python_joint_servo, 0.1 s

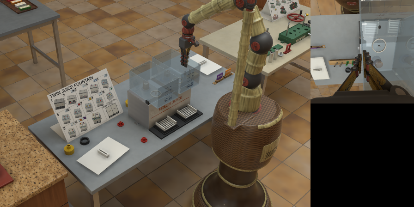R joints -5 -7 30 107 2 50 4, 473 52 306, 0 3 -100, -1 100 3, 3. Torso joints 192. Base. Camera -990 1608 1616, 59 -53 -61, -66 -75 1
arm.servo_j([-0.095, -0.125, 0.516, 1.869, 0.041, 0.876, 0.063])
arm.gripper.move(0.003)
torso.move(0.192)
base.move(0.000, 0.000, 0.000)

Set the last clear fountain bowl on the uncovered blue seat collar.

arm.servo_j([-0.086, -0.124, 0.517, 1.868, 0.061, 0.875, 0.042])
arm.gripper.move(0.000)
